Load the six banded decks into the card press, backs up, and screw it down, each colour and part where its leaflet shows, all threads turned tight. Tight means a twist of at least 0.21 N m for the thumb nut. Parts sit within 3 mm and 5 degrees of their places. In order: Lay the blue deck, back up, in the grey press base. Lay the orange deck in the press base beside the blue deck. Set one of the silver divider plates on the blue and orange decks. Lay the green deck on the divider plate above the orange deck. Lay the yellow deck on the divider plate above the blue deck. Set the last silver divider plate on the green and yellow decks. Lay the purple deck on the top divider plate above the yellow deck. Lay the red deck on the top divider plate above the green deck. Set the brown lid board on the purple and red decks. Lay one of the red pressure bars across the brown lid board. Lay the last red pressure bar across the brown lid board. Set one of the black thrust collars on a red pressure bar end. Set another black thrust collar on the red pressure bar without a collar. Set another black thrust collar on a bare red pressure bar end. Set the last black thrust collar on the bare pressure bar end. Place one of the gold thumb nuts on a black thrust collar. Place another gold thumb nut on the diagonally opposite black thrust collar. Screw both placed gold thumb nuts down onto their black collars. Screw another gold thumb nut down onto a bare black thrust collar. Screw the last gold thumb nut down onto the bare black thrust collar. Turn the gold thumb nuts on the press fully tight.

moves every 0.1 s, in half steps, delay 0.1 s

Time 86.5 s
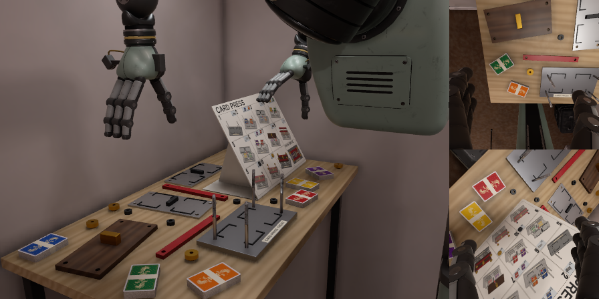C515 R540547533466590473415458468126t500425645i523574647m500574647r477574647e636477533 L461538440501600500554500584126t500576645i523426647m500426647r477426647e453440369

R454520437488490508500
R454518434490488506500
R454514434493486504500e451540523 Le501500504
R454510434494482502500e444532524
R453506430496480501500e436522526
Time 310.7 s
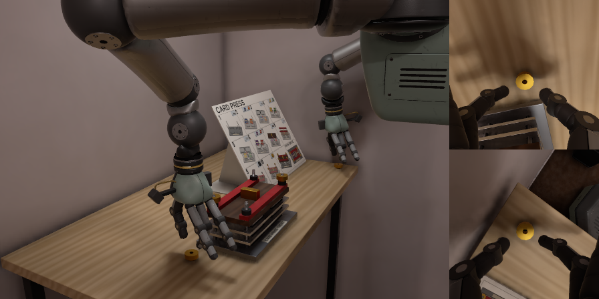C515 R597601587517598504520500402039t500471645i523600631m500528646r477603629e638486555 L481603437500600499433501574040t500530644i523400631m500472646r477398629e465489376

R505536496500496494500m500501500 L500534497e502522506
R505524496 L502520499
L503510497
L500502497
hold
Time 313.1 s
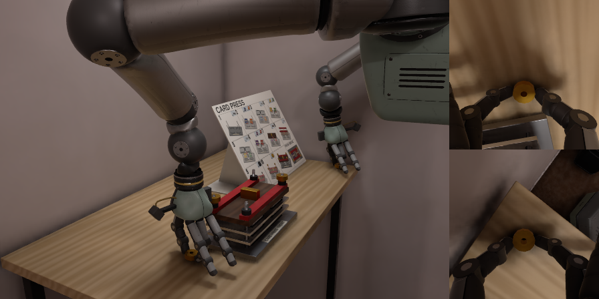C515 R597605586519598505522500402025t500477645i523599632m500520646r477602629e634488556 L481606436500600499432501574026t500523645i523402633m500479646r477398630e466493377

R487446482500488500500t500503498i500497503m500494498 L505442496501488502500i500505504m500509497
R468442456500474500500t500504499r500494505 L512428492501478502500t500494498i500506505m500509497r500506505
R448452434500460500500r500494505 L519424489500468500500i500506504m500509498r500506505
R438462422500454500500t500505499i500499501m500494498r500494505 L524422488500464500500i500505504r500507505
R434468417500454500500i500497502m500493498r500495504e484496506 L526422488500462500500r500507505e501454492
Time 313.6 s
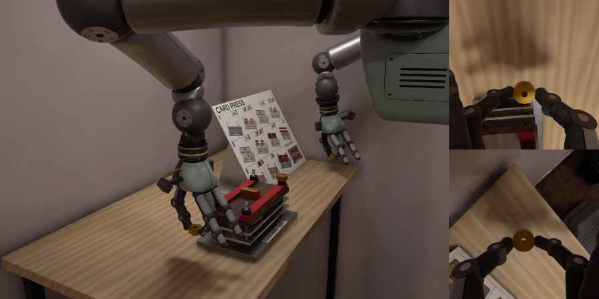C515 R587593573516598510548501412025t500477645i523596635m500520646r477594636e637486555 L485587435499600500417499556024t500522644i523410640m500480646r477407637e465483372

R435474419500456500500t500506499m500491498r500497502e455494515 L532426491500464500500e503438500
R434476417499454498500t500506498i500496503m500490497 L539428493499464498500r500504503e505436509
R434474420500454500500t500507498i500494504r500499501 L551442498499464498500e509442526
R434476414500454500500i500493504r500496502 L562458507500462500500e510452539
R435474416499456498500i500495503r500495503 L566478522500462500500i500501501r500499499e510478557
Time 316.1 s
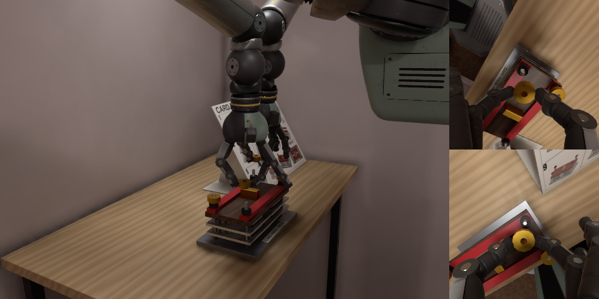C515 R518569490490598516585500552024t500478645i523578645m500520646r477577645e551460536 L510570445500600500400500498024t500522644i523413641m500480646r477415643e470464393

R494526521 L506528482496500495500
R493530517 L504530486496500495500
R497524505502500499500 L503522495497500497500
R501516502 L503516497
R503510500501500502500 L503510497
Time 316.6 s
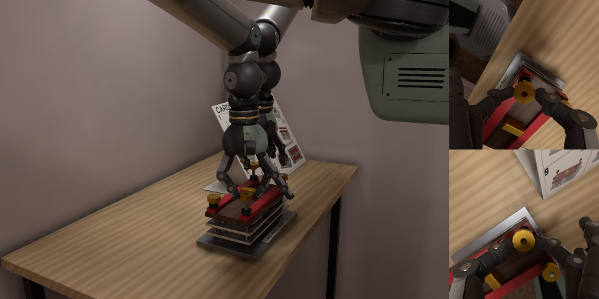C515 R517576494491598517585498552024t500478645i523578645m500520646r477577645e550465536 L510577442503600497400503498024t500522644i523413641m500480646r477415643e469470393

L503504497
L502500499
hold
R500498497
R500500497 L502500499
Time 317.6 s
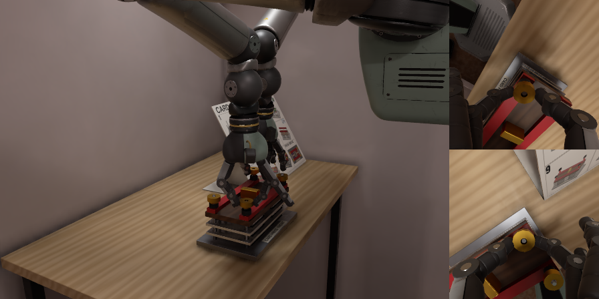C515 R517579494490598518586499552023t500478645i523578645m500520646r477577645e549467536 L511580442503600497400503498024t500522644i523413641m500480646r477415643e469472393

hold
R502498499t500504499m500492498 Lt500496499m500507498r500497498
R500498500t500501499m500497499 Lt500499500m500502500r500499499
Rt500499500m500501500 Lt500501500i500499500m500499500r500499500
R500500497499500498500 L504500499
R500500500490500495500t500499500m500501500 L519500497503500503500t500501500m500499500r500498499
R498498504481500490500t500499500 L534500500505500506500t500501500m500499500
R498498507477500488500t500497500i500503499m500503500r500503499 L533498517t500502500i500499499m500496500r500497498
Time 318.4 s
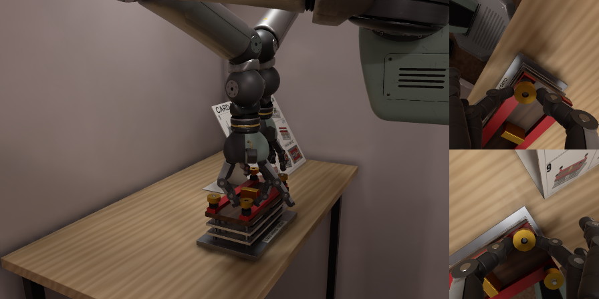C515 R517579494494599513585499552027t500477645i523578645m500522647r477577645e553468539 L512580442501600499400501498031t500528645i523413641m500479647r477415643e470472396

R501498507478500490500t500493500i500510495m500507500r500510495 L532500534t500501499i500494496m500492500r500493495
R516498513486500493500i500514492m500508499r500516491 L543502526i500490493m500493500r500490493
R528498518i500514492m500506500r500514492 L555500506i500488491r500492494
R518498527t500497500i500513491m500502500r500515491e527494516 L543498479r500487490
R507500539i500511492r500511492e525494513 L519500457t500496499i500494495e492498488
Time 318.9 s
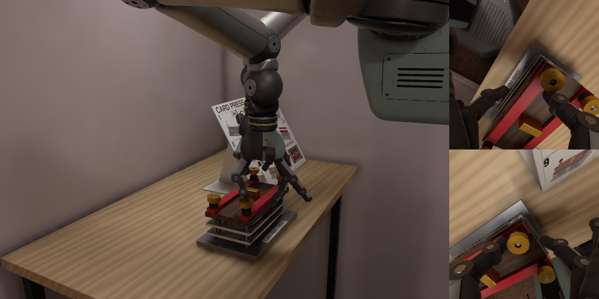C515 R519579499499600499585501552049t500463646i523594636m500530647r477594636e561469546 L523580447500600500400500499043t500532645i523401633m500471647r477409638e473474404

R521500540t500507499i500508493m500499500e533500519 L496500446r500492494
R540502529t500509499r500504496e538502523 L477500449i500498498
R544502499t500510499e526502515 L458502467t500506501i500499499r500496497
R533500471500500500500t500508499i500502499r500502499e500502500 L450500491t500508502r500496496
R521500450t500504499 L463500519t500512503i500497497r500496496
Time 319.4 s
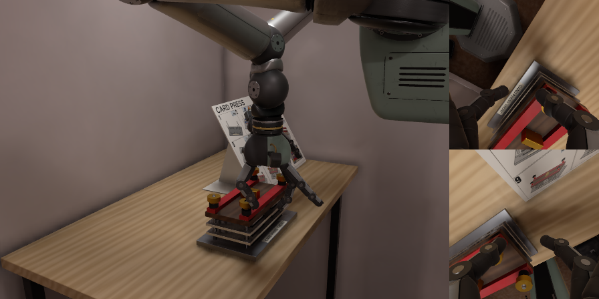C515 R526579504500600500586500551040t500472645i523602630m500529647r477602630e568469550 L518580437501600499400501498034t500523642i523399631m500471647r477401633e469472394

R504500446 L487500540t500512503i500497497
R481502456t500497501 L506500553t500509501r500498498
R462500472t500495501 L516500549t500502500
R466500500t500494501 L537498531t500498500
R477498528t500493501 L552498505t500496500
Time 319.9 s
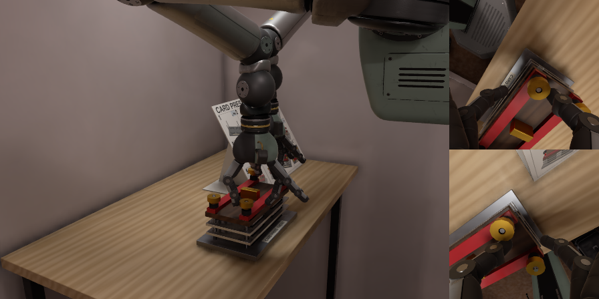C515 R522580493500600499585500552037t500474644i523603629m500529647r477603629e559469545 L517580447501600500400501498050t500539645i523399631m500471647r477403634e472473402

R484498546t500495501 L538500480t500493500r500497498
R493500551 L517500459500500500500t500491499
R518500542t500505500 L497502442t500490499r500496496
R541498526t500507499 L481502432t500495499r500496496
R542496493t500507499e523496512 L458500457t500503501
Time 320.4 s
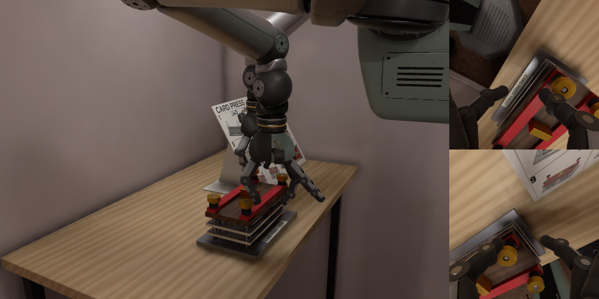C515 R523580505500600499586501551046t500465646i523603629m500529647r477603629e567469550 L522580440500600500400500500035t500524643i523399631m500471647r477400631e471474399

R534498468t500507499 L446502486t500507501e486490454
R519500452 L462500517t500509502
R504502449 L487500540t500511502
R481502456t500495501 L504498554t500509502
R462502472t500494501 L516500555t500502500
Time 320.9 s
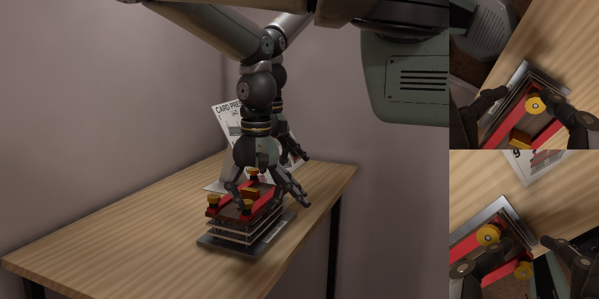C515 R527580495500600500586500552035t500476644i523603629m500529647r477603629e562470546 L515580441500600500400500497047t500536645i523399631m500471647r477397629e470473397

R466500503t500492502 L539500533t500497500
R478498527t500494501 L553498507t500495499
R484496543t500496501e515492508 L540498479t500494499
R494498548 L517500459t500493499
R518500542t500505499 L494502444t500494499
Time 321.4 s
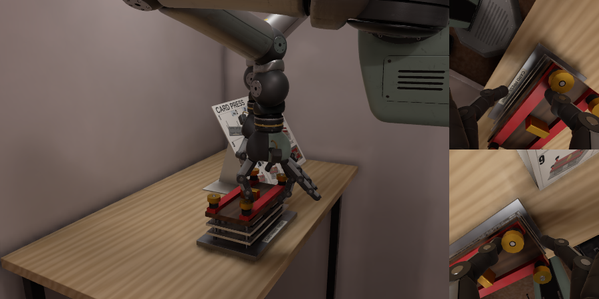C515 R519580500500600499585501552049t500462646i523603629m500529647r477603629e562469546 L524580446500600501400500499044t500533645i523399631m500471647r477397629e473474404

R542500527t500507499 L476502444
R544500499t500508499 L457502463t500504501
R535500470t500507499 L448500489t500507502
R525500449t500505499 L462500517t500510503e497490487
R506500445 L486500539t500512503
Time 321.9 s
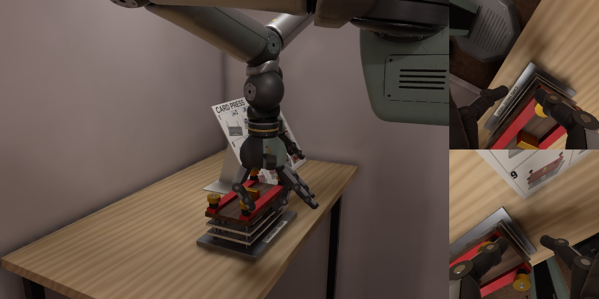C515 R527580502500600500586500551037t500474644i523603629m500529647r477603629e567469549 L516581437500600499400500498035t500524643i523399631m500471647r477397629e469473394

R481502453t500496501 L501498557t500511502
R462502472t500494502 L516500558
R467500502 L536500535t500497500
R479498528t500495501 L552498508t500495499
R487498543 L540498479t500494499
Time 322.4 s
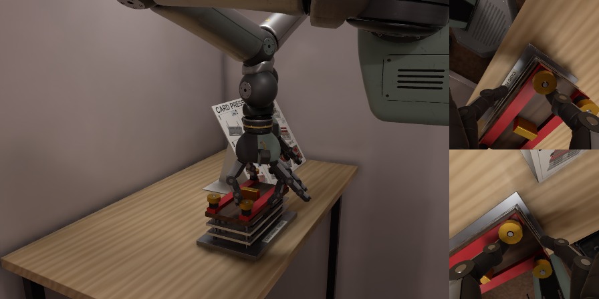C515 R520580496500600499585500552045t500466646i523603629m500529647r477603629e560470545 L521581448500600500400500498050t500539646i523399631m500471647r477397629e473474404

R494500548e522494513 L517500459t500492499
R520500541t500506499 L494500444t500493499
R542498527t500507499 L477500443
R546498498t500509499 L457502463t500504501
R536500469t500509499 L446502489t500507501
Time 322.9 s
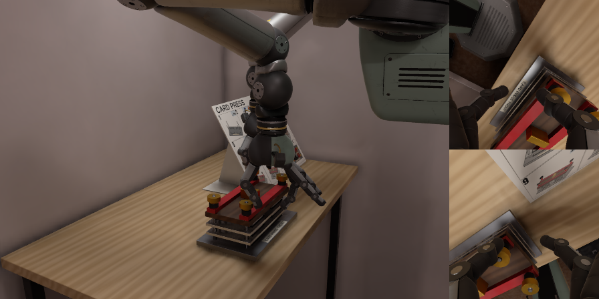C515 R525580505499600500586500551043t500468645i523603629m500529647r477603629e568469550 L520581437500600500400500499034t500523643i523399631m500471647r477397629e470474396

R522500449t500505499 L460500518t500510502
R507502447 L482500537t500511502
R481502456t500496501 L482498537t500510502e505492512
R462502472t500494501 L473498521
R469500500t500494501 L477498504t500501500
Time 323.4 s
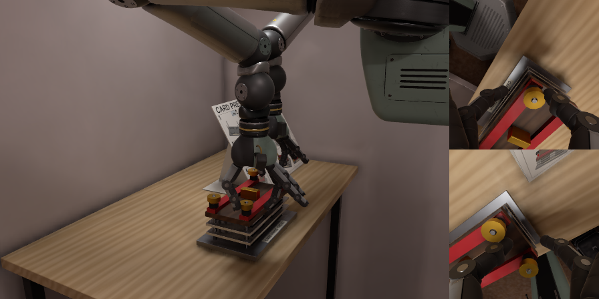C515 R524580494500600500586500552036t500475644i523603629m500529647r477603629e559470545 L513581442500600500400500498046t500535645i523399631m500471647r477397629e469473394

R477498522t500493501 Lt500496500
R473498518t500495501 Lt500495499
R473500499t500499500
R482500492t500501500
Rt500502500
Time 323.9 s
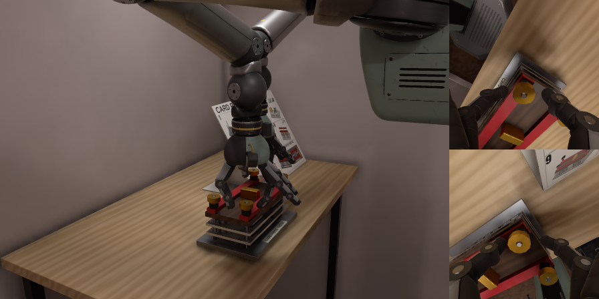C515 R516581495500600500586500552044t500467645i523603629m500529647r477603629e557470543 L511581442500600500400500498043t500532645i523399631m500471647r477397629e469473393

hold
hold
hold
R502498499
hold
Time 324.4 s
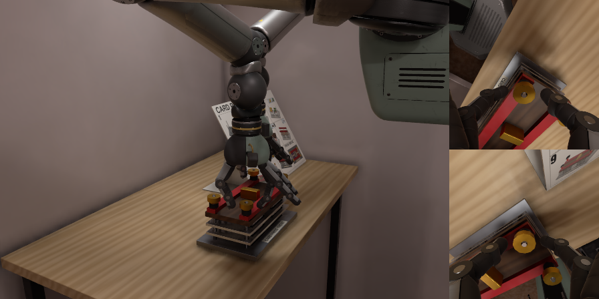C515 R516580495500600500586500552042t500469645i523603629m500529647r477603629e557470543 L511581442500600500400500498042t500531645i523399631m500471647r477397629e469473393

R503498500
hold
hold
hold
R517498507
R527498519e523494514
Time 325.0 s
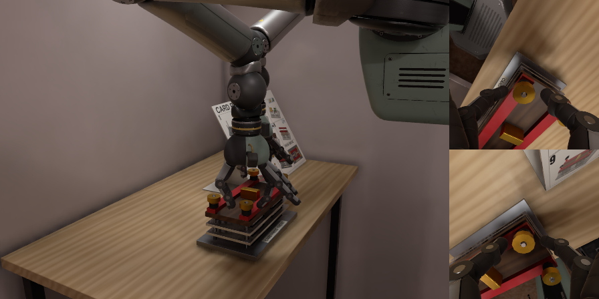C515 R518580496500600500586500552042t500469645i523603629m500529647r477603629e558470544 L510581442500600500400500498042t500531645i523399631m500471647r477397629e469473393

R516498531
R504500541t500504499
R521500543t500507499
R543500532t500509499
R547500502t500510499
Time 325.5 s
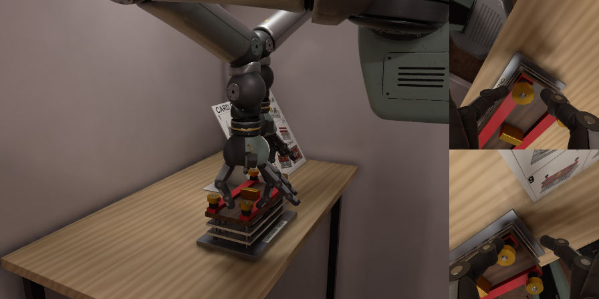C515 R523580505500600500586500551046t500466645i523603629m500529647r477603629e567469549 L510581442500600500400500498042t500531645i523399631m500471647r477397629e469473393

R536498472t500508499
R522498452
R506498445
R479500454t500499500
R460500469t500496500e454496471
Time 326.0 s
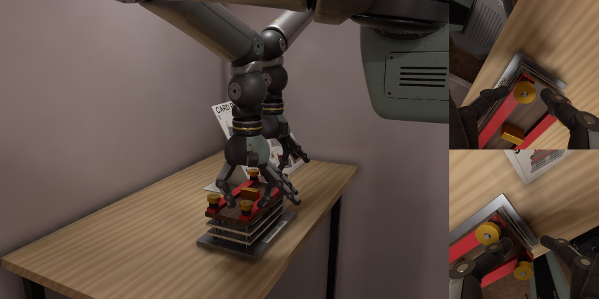C515 R526580495500600500586500552036t500476644i523603629m500529647r477603629e562470547 L511581442500600500400500498042t500531645i523399631m500471647r477397629e469473393

R462498499t500494501
R473498523t500493501
R473498521t500495501
R471500504500496500500t500499500
R482500494500464500500t500501500
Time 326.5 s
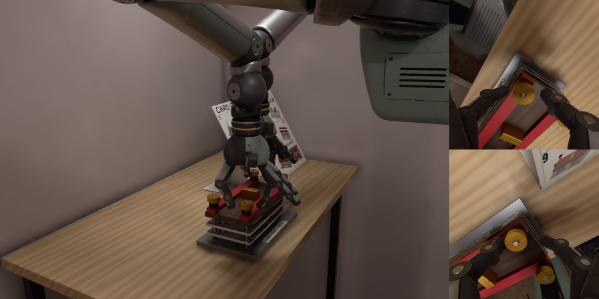C515 R517580496500600499585500553044t500467645i523603629m500529647r477603629e558469544 L510581442500600500400500498042t500531645i523399631m500471647r477397629e469473393

R493498495500430500500t500502500
R500496497501414502500
R503498497501412502500e492484491
R503498497500412500500
R502498499499418498500
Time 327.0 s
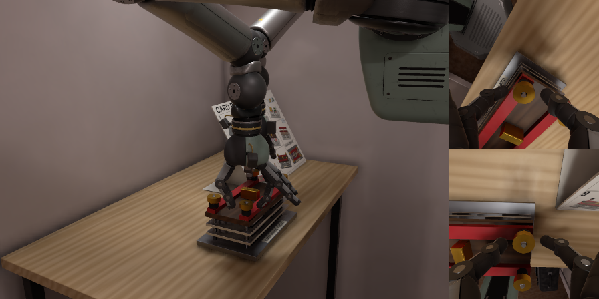C515 R517580495500600500524500597042t500469645i523603629m500529647r477603629e556466541 L511581442500600500400500498042t500531645i523399631m500471647r477397629e469473393

R499498498500450500500
R502500499500484500500
hold
R504498499500500500500
Rt500502500m500498500 Lt500499500i500498498m500502500
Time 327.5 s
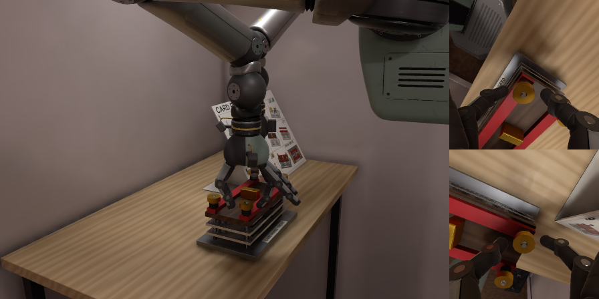C515 R517580495500600500501500600042t500469645i523603629m500529647r477603629e555465541 L511581442500600500400500498042t500531645i523399631m500471647r477397629e469473393

Rt500505500m500495500 Lt500495500m500505500
Rt500505500 L502500496
Rt500505500m500495500 L502500499t500495500m500505500
Rt500505500m500495500 Lt500495500m500505500
Rt500505500m500495500 Lt500495500m500505500
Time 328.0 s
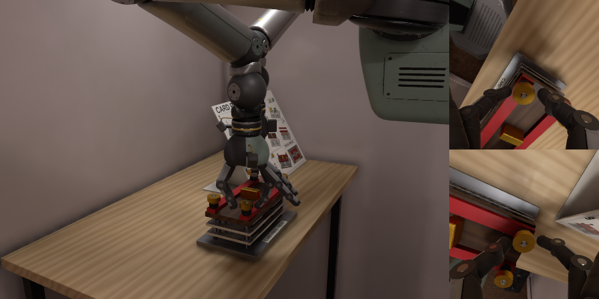C515 R517580495500600500501500600029t500475645i523603629m500523647r477603629e555465541 L511581442500600500400500498030t500525645i523400631m500477647r477397629e469473393

Rt500505500m500495500 L502498499m500505500
Rt500505500m500495500 Lt500496500m500500499
R500498497500502500500t500501500m500498500 L502498499500502500500t500496499i500498498m500508498r500501501
R500498497500514500500t500511496i500498501m500483494r500498501 L502498499500514500500t500485495i500501500m500524490r500504503
R502500499500526500500t500522491i500495504m500468484r500495504e499500498 L502498499500526500500t500476489i500503503m500539480r500506505
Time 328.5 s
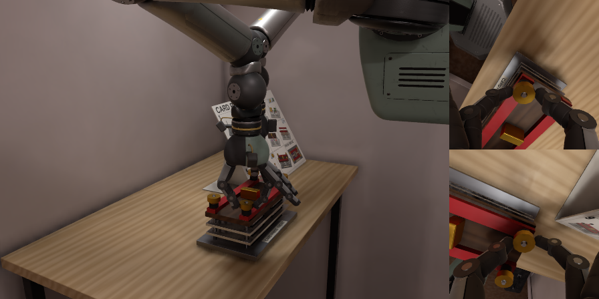C515 R517580495500600500508500600023t500479645i523601630m500520647r477601630e555465541 L511581442500600500400500505024t500522645i523402633m500480646r477399630e469473394

R502500499500532500500t500529486i500494505m500458475r500494505 L500498497500530500500t500472487i500506504m500542476r500506505
R502498499501532502500t500528486i500494505m500460476r500494505 L500498497500532500500t500472487i500506504r500506505
R502498499501532502500t500529486i500494505m500459476r500494505 L500498497500532500500i500506504m500541476r500506505
R502498499500532500500i500494505r500494505 L502498499500532500500i500507504r500507505
R502498499500534500500t500528486i500493505r500493505 L502498499500534500500i500507504r500507504
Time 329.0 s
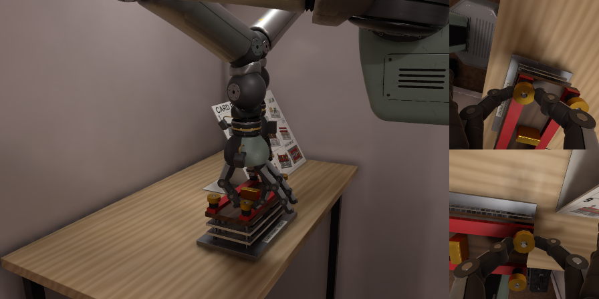C515 R517581495500600500538500592021t500480645i523593637m500519646r477593637e556466542 L511581442501600500406501535022t500521644i523411639m500481646r477408638e469472394

R502498499500536500500 L502498499498538501500i500507504r500507504
R502496499500538500500 L502498499500538503500i500507504r500507504e504488507
R502496499500538500500i500496502r500496502 L502498499501538502500i500507504r500507504
R502498499500538500500 L502498499500538500500i500506503r500507504
R502498499500538500500i500496502r500496502 L502498499500538500500r500507503
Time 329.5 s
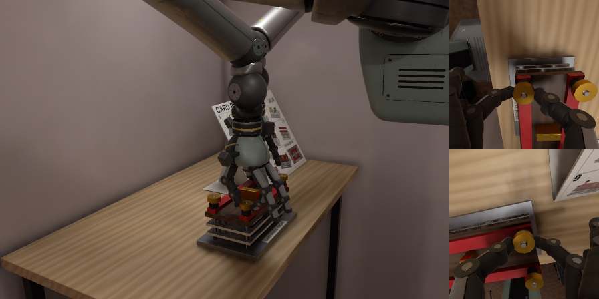C515 R517581495500600499569500573021t500480644i523586641m500519646r477586642e557468542 L511581442500600500425500567022t500521644i523420644m500481646r477419643e470470395

R502496499501538502500i500495502r500495502 L502498499500538500500
R502496499501538502500 L502498499500538500500
R502498499500538500500i500495502r500495502e499502498 L502498499500538500500e501488502
R502498499500538500500i500496502r500496502 L502498499500538500500
R503496500500538500500 L502498499500538500500
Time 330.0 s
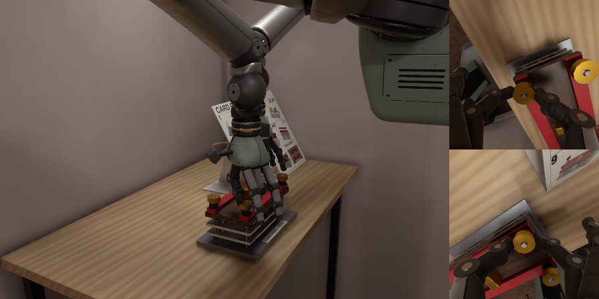C515 R516581495500600500589500546021t500480644i523580644m500519646r477580644e557470543 L511581442500600500451500587022t500521644i523421645m500481646r477423645e471467396

R503496500500538500500 L502498499500536500500
R503498500500536500500 L502498499500536500500
R503498500500534500500 L502498499500538500500
R503496500500522500500 L502498499500538500500
L502498499500538500500
